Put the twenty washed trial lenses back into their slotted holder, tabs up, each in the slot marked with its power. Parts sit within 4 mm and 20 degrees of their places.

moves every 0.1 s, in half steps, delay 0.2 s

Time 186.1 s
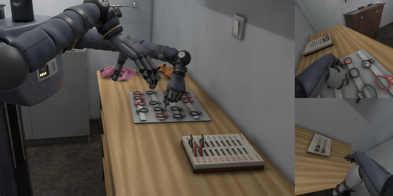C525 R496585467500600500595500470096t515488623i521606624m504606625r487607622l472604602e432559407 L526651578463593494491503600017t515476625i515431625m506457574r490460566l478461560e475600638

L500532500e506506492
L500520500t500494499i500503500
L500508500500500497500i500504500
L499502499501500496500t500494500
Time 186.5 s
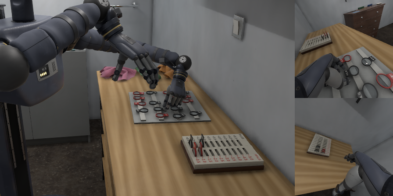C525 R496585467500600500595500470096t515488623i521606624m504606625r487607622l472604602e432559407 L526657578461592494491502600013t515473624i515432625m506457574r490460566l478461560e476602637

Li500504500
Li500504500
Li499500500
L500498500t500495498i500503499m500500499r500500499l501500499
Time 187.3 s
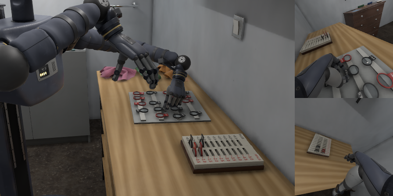C525 R496585467500600500595500470096t515488623i521606624m504606625r487607622l472604602e432559407 L526656578464593495491502600007t515468624i515435625m506457571r490460564l479461557e475601638

L509442455503500472500m500500497l500500498
L516432436501498467500m500500497r500500497l500500498
L520434421501498465500
L520440415503498466500t501493498m500500497r500499498l500499498
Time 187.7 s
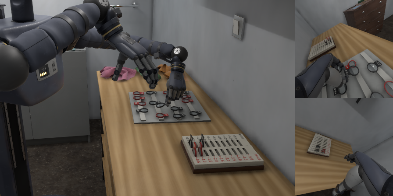C525 R496585467500600500595500470096t515488623i521606624m504606625r487607622l472604602e432559407 L530642567487599496491502600007t515468624i515435626m507457567r491460560l479461554e474597640

L523446412503498466500
L524450411501498465500e535490465
L524456408501500465500i501507498m500499499r499499499l500499499e538490459
L523460407504500465500
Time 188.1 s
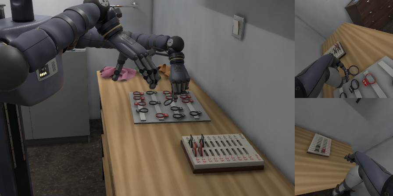C525 R496585467500600500595500470096t515488623i521606624m504606625r487607622l472604602e432559407 L536631548512599499491502600007t515468624i515435626m507457565r491459559l479460553e481595634

L523466404504498465500
L524470402501498465500
L526478401503498463500
L527484402503498463500
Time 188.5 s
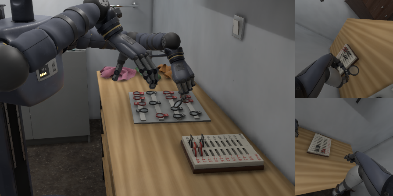C525 R496585467500600500595500470096t515488623i521606624m504606625r487607622l472604602e432559407 L542624530534594501490502600008t515468624i516435625m507456564r490458558l478459552e490595622

L526494404503498463500
L526508407504498462500
L523528412506498463500
L520546424504498465500
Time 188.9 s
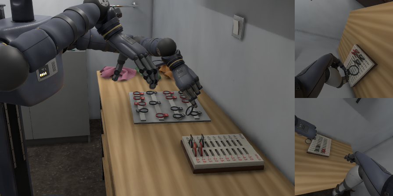C525 R496585467500600500595500470096t515488623i521606624m504606625r487607622l472604602e432559407 L548622509558581505489502599008t515468624i516435625m507456564r490458558l478459552e497597605

L514558446503500472500
L507560470501500479500
L501548490501500487500
L501532499501500493500e496514499
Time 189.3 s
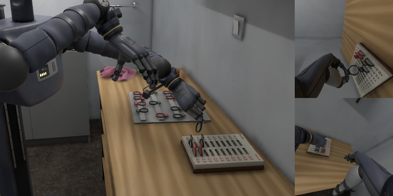C525 R496585467500600500595500470096t515488623i521606624m504606625r487607622l472604602e432559407 L552632496574567507489502599008t515468624i516435625m507456564r490458558l478459552e497605594

hold
hold
L499500501
hold
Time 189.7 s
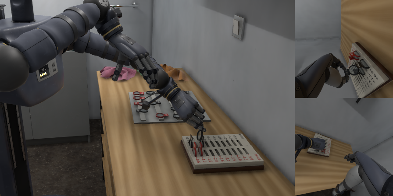C525 R496585467500600500595500470096t515488623i521606624m504606625r487607622l472604602e432559407 L552636496576565507489501599008t515468624i516435625m507456564r490458558l478459552e496607594

hold
hold
L499522501
L499540501500500497500
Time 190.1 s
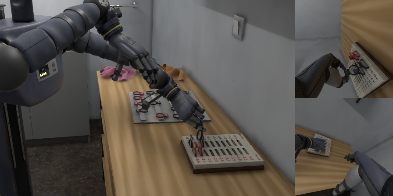C525 R496585467500600500595500470096t515488623i521606624m504606625r487607622l472604602e432559407 L552636496576565507489501599008t515468624i516435625m507456564r490458558l478459552e496607594

L499534501
L499518501
L494510500
L492508500
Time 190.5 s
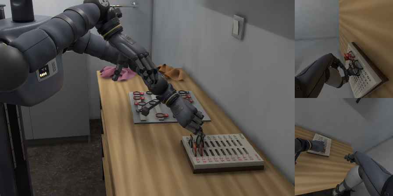C525 R496585467500600500595500470096t515488623i521606624m504606625r487607622l472604602e432559407 L552643496577564507489502599008t515468624i516436625m507456564r490458558l478459552e495611594

L493502499
L492502500
L490502499
L492504500t501495499i500505498
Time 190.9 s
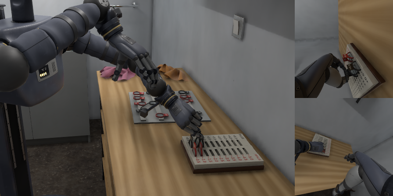C525 R496585467500600500595500470096t515488623i521606624m504606625r487607622l472604602e432559407 L550644496577564507489502599008t515468624i516436625m507456564r490458558l478459552e495612594

L493508499t500498500i500502500
L493510499t500501500i500499500
L494508500t500502500i501498500
L497502500t500503500i500497500
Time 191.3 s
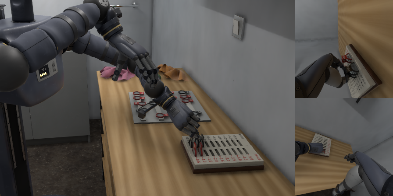C525 R496585467500600500595500470096t515488623i521606624m504606625r487607622l472604602e432559407 L549645496577564507489502599009t515469624i515435626m507456564r490458558l478459552e494613594

Lt500503500i500497500
Lt500504500m500500502r500500502l500500502
L499498501m500501506r500501505l500500503
L497484506500500503500m500501507l500500503
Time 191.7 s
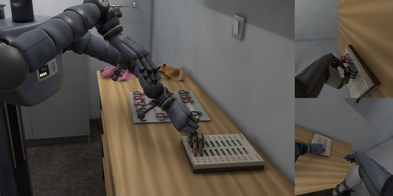C525 R496585467500600500595500470096t515488623i521606624m504606625r487607622l472604602e432559407 L548645496577564507489502599015t515474624i516431625m507456565r490458559l478459553e494613594

L494466517500500506500t500501500m500500506r500500503l501502503
L486454545497502514500t500501500m500500504r500500502l501502503
L474454576497502523500r500500502l501501503
L469464596497502528500r500500502l500500502
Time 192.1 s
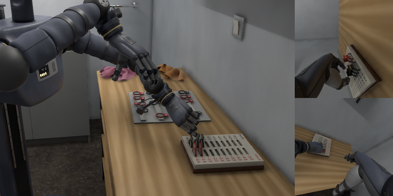C525 R496585466500600500595500470096t515488623i521606624m504606625r487607622l472604602e432559407 L546639502572569506490502599016t515475624i516431625m507457573r490459564l479461557e494609599

L466476602497502531500m500500501r500500502l500500502
L466486602496504533500r500501501e467452598
L466492602496504533500e459458592
L467496603499502533500e452464588
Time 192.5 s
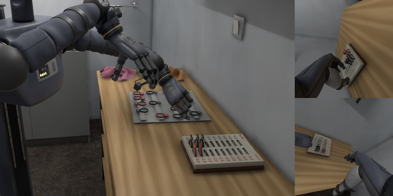C525 R496585467500600500595500470096t515488623i521606624m504606625r487607622l472604602e432559407 L538634524555583502492503600016t515475624i516431625m507457574r490460566l478461560e489600620

L466500602499504533500
L467504603499504533500
L467508603497502534500
L466508602497502534500
